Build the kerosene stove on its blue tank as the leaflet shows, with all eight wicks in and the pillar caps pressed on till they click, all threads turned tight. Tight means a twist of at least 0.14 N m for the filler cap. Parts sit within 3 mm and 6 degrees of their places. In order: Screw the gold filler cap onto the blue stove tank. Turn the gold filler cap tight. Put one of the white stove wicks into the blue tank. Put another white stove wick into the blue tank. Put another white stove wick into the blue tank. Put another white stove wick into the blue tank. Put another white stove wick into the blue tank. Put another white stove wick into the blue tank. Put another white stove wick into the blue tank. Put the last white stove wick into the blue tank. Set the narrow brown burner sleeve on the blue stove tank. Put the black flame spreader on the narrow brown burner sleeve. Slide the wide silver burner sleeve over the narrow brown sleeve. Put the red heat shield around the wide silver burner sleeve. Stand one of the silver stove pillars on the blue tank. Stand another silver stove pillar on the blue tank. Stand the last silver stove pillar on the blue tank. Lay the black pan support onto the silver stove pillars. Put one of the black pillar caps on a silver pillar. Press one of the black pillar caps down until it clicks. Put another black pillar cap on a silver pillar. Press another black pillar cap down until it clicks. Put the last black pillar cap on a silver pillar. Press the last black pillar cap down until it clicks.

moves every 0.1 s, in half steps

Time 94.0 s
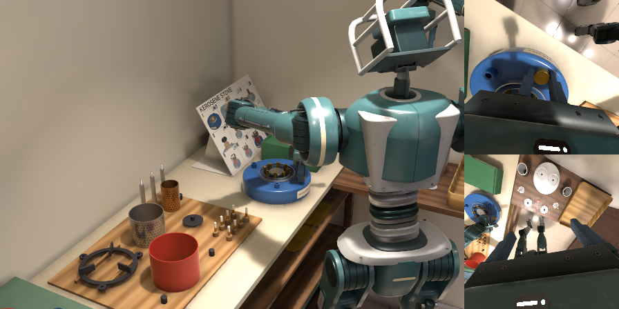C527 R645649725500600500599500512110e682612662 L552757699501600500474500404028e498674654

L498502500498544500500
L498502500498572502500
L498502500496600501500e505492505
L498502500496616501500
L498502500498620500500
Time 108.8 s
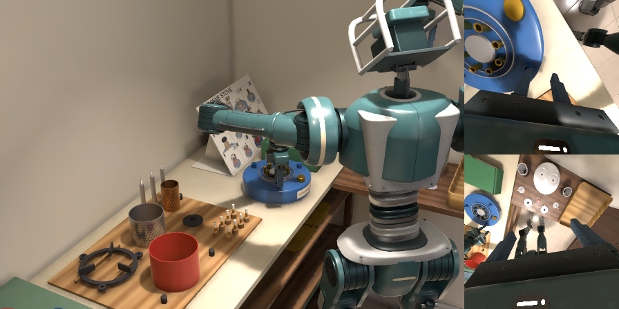C527 R645649725500600500599500512110e682612662 L530751680501600500518500402038e479668635

L472504476500422500500
L474504476500424500500
L473504474500422502500
L473504474500422502500
L472506476500422500500
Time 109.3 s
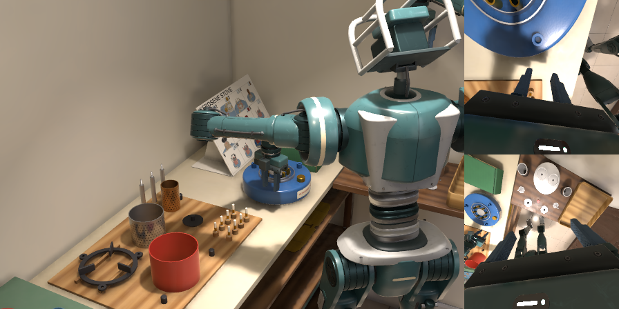C527 R645649725500600500599500512110e682612662 L523752674500600500578500438038e474669625

L472506476502422500500e484494466
L473504474502422500500
L474504476500422500500
L474504476500424500500
L472504476500424500500
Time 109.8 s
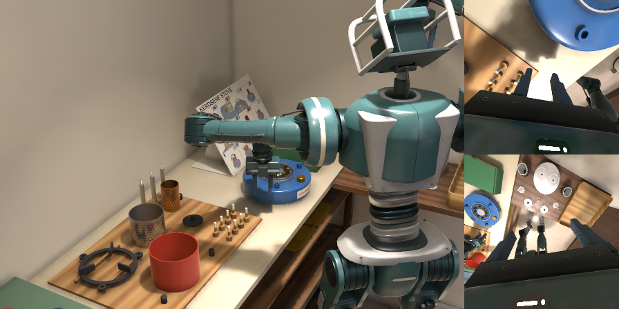C527 R645649725500600500599500512110e682612662 L516753668500600500600500497038e470669616

L473504474500422500500
L472504476500422500500
L472506476500422500500
L472506476500422500500
L473504474500424500500
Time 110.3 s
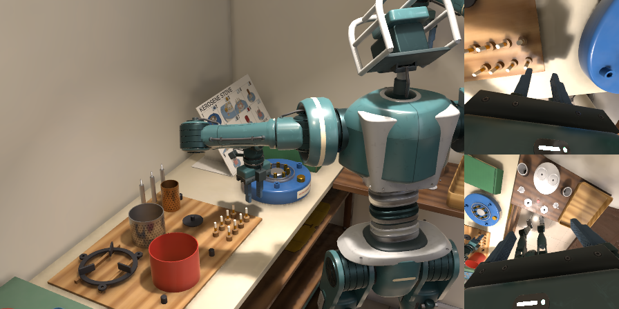C527 R645649725500600500599500512110e682612662 L508754661500600500572500570038e468669607

L472504476502430500500
L476504477502456500500
L478504479500480500500
L483502484498492500500
L489502492
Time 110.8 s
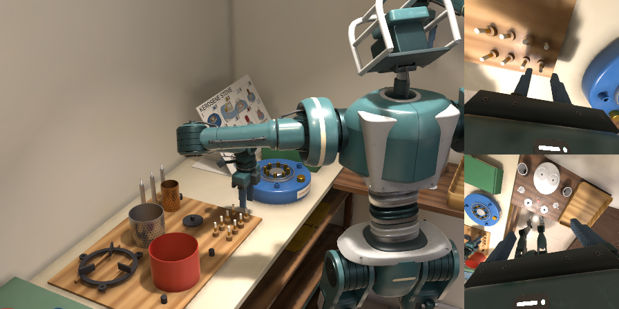C527 R645649725500600500599500512110e682612662 L502755656500600500549500587038e466667599

L496502497500498500500
hold
hold
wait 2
L502518500500502500484
L502534498e502504519
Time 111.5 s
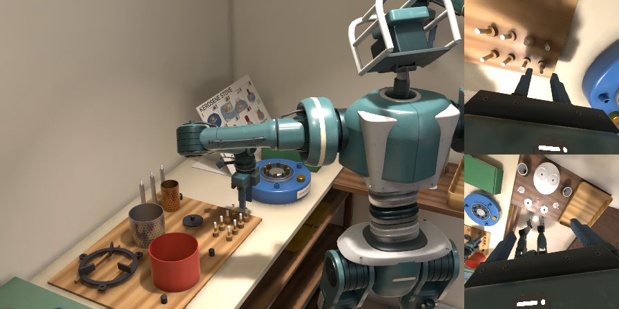C527 R645649725500600500599500512110e682612662 L502757656500600500548500587032e466668599

L502536498
L500528502
L500520500
L498510500
hold
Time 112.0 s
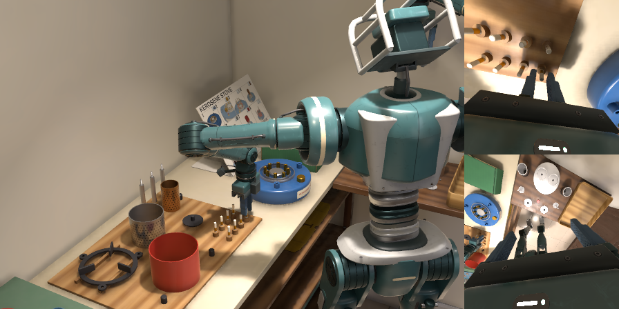C527 R645649725500600500599500512110e682612662 L502763655500600500549500587022e467669602

hold
hold
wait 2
L500500500500500500485
hold
hold
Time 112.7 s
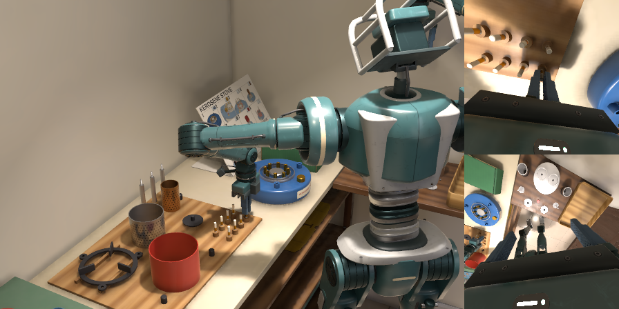C527 R645649725500600500599500512110e682612662 L502763655500600500549500587007e467669602

hold
L500492500
L500476500500500500497
L503456507
L509442518
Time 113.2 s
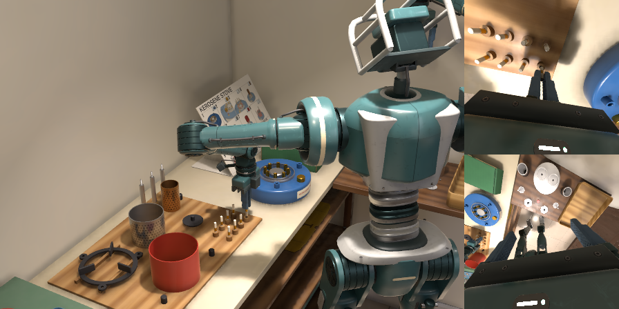C527 R645649725500600500599500512110e682612662 L503757656500600500549500587006e467668600

L519440538
L530444565
L538454587
L542464596e522502594
L544472596500498500500e529498598
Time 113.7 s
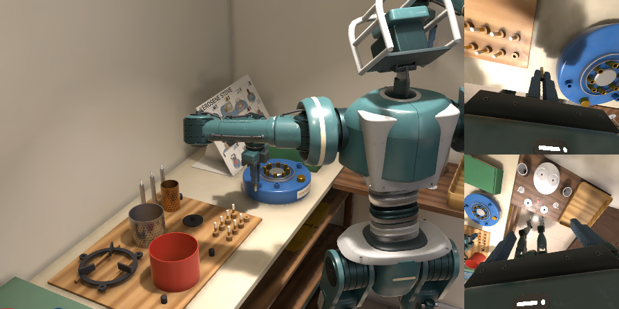C527 R645649725500600500599500512110e682612662 L512744676500600500549500587006e469668615

L544476596
L544480598
L543484600
L544486598
L545488599
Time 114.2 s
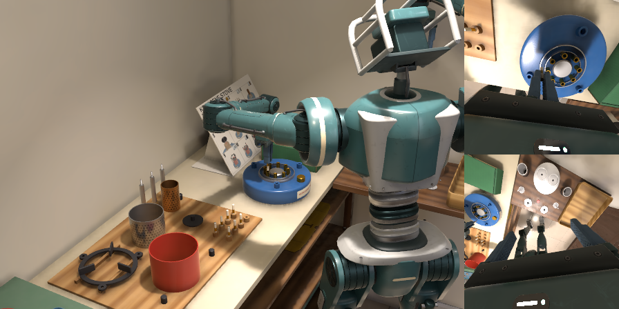C527 R645649725500600500599500512110e682612662 L524739703500600500548500588006e482668639

L544494598e570500579
L540502594500500502500
L534508576
L523518549502500500500
L509520526
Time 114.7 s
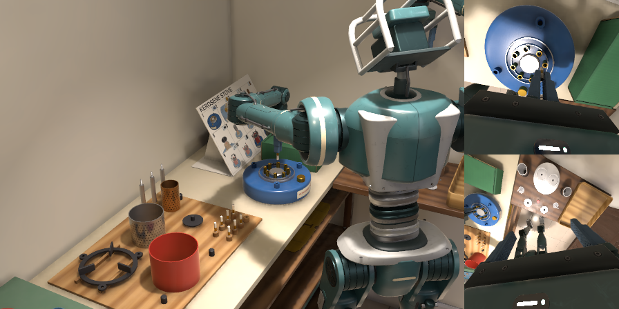C527 R645649725500600500599500512110e682612662 L533742722500600499548501588006e500670656

L502514513
L501506506
hold
hold
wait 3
L500502500
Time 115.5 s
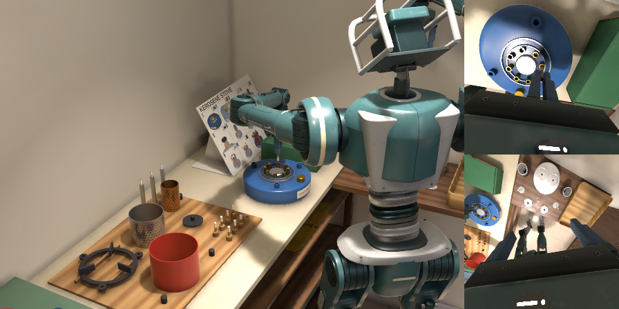C527 R645649725500600500599500512110e682612662 L533743723500600500548500588006e502672657

L500506500
L500514500
L500518500
L502522500
L502526500
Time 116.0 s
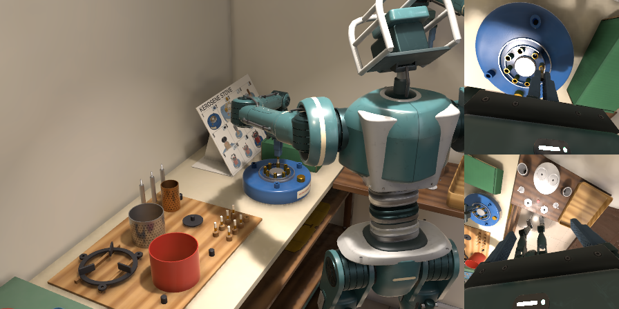C527 R645649725500600500599500512110e682612662 L533746723500600500548500588006e502673657

L500526500
L498520500
L500514500
L500508500
hold
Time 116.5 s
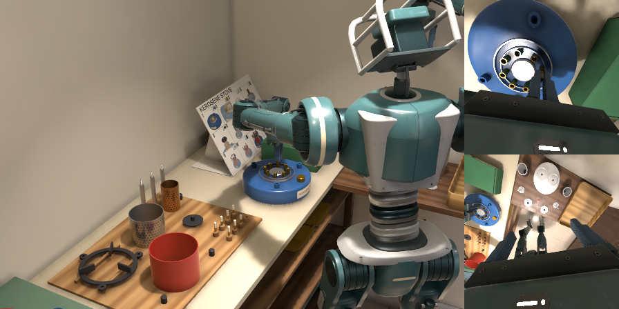C527 R645649725500600500599500512110e682612662 L533751723500600500548500588006e503676657

hold
L500502500500500500516
hold
hold
hold
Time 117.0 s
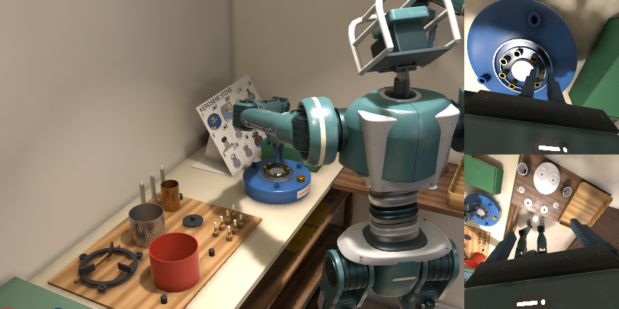C527 R645649725500600500599500512110e682612662 L533751723500600500548500588022e504676657

hold
hold
L500488500
L500470500
L493460493
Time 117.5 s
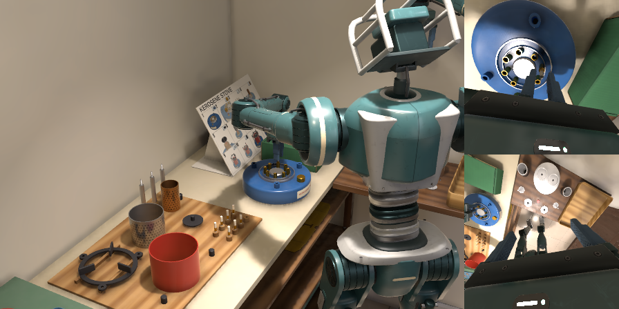C527 R645649725500600500599500512110e682612662 L533747723500600500548500588022e503675657

L484462478
L472474458e451478468
L456490436e435480450
L445504420
L442514411
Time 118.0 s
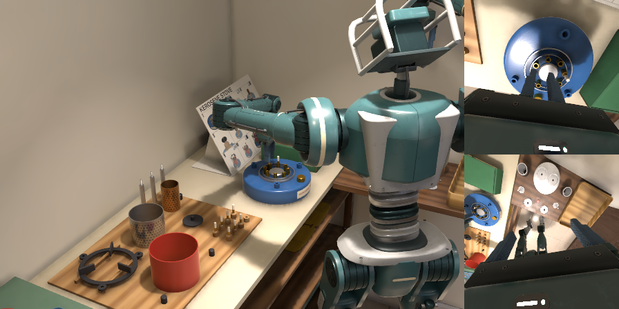C527 R645649725500600500599500512110e682612662 L523744708500600501548500588022e488670646

L442516411498500500500
L440520411
L442520413
L442518413
L440518411
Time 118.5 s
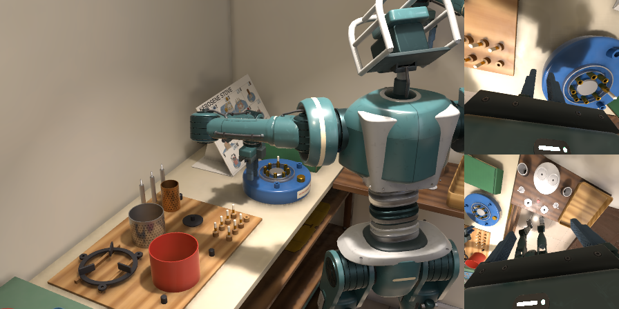C527 R645649725500600500599500512110e682612662 L507748684500600500548500588022e473670624

L440518411e468486414
L444522415
L445526418
L453534429
L469542451
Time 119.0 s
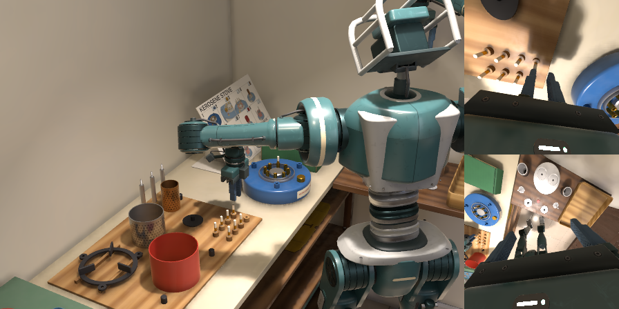C527 R645649725500600500599500512110e682612662 L492756663500600500548500588022e467667602

L483544474
L493538493
L498528500
L500516500
L500508500
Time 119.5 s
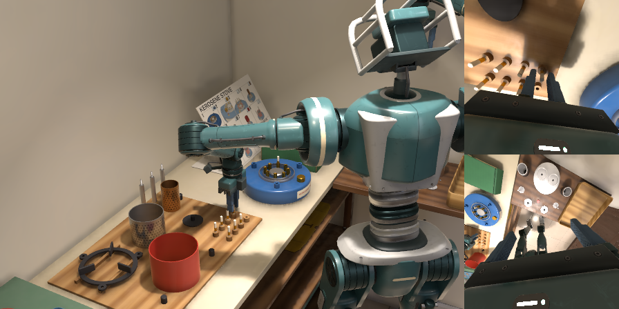C527 R645649725500600500599500512110e682612662 L491763661500600500548500588022e467669602

hold
hold
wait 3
L500498500500500500484
hold
L500500500
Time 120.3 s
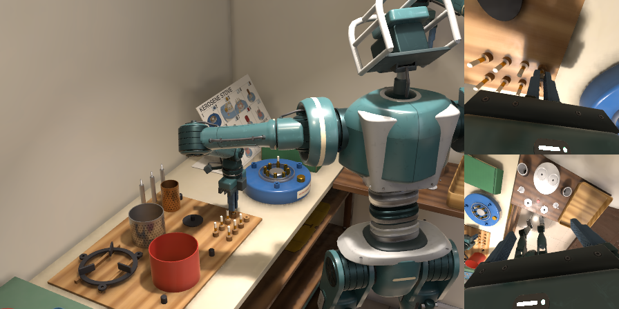C527 R645649725500600500599500512110e682612662 L491763661500600500548500588007e467669602

hold
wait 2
L500492500
L500476500
L505456505
L511442515
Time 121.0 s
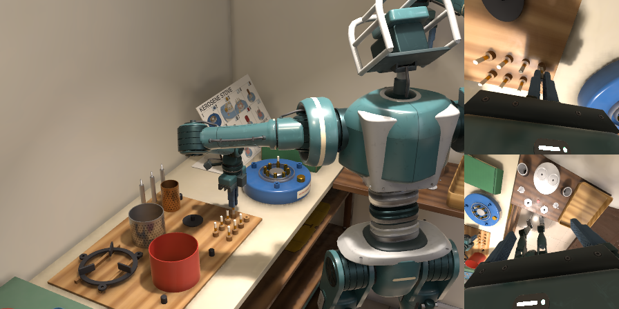C527 R645649725500600500599500512110e682612662 L491759662500600500548500588007e467668601

L528438534
L546444556
L561456573e513500576
L567464583e521502590
L569472583e528502593
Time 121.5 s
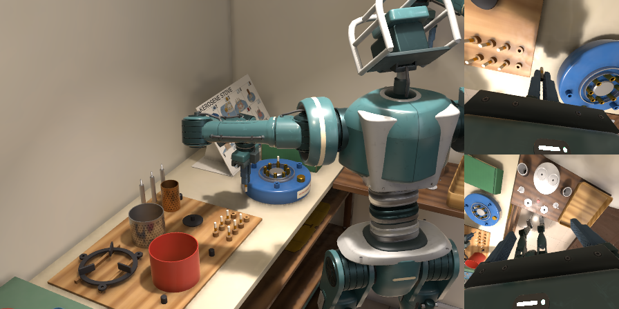C527 R645649725500600500599500512110e682612662 L504745677500600500548500588007e469667615

L571478584e536502595
L571482586
L569484583500500498500
L569486583
L571488586
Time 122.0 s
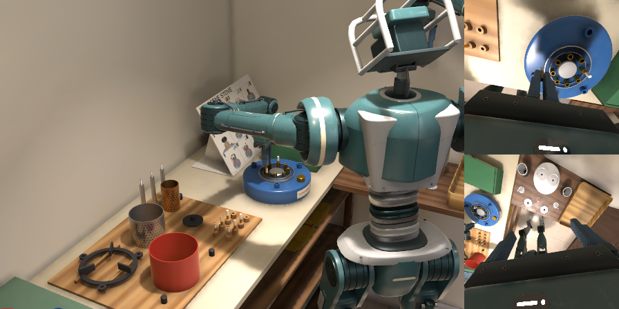C527 R645649725500600500599500512110e682612662 L523740699501600499548500588007e482669639

L569496583
L567502581
L555510564e566506556
L535516542
L516518522
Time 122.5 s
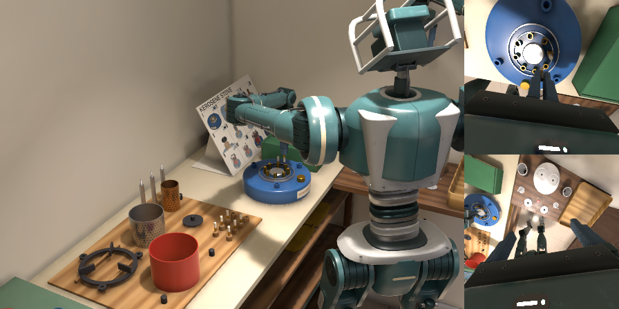C527 R645649725500600500599500512110e682611662 L539741717501600499548501588007e499671656

L506514509502500500500
L503508505
hold
hold
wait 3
L498502500
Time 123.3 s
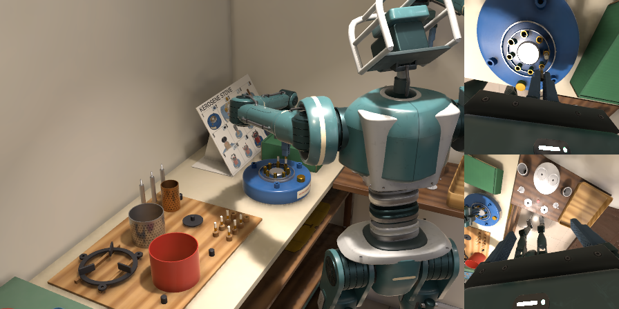C527 R645649725500600500599500512110e682611662 L540743719500600500548500588007e501672656

L498506502
L498512502
L500518500
L500522500
L500524500
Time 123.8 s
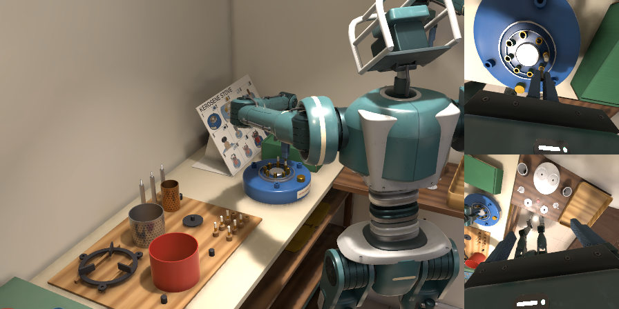C527 R645649725500600500599500512110e682611662 L540746719501600500548500588007e502673657

L498532500
L498538498
L498542498
L498542500498500500497
hold
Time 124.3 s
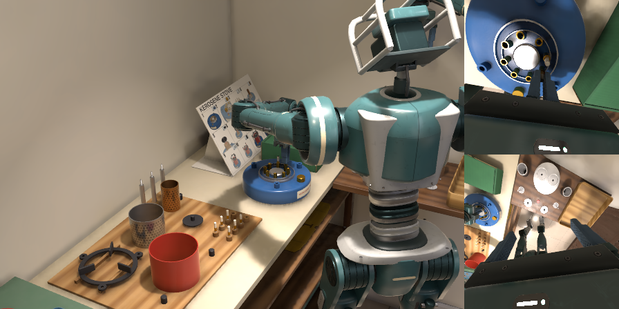C527 R645650726500600500599500512110e682612662 L540752719501600499548501588007e503676657

hold
hold
hold
hold
hold
L500500500500500500515
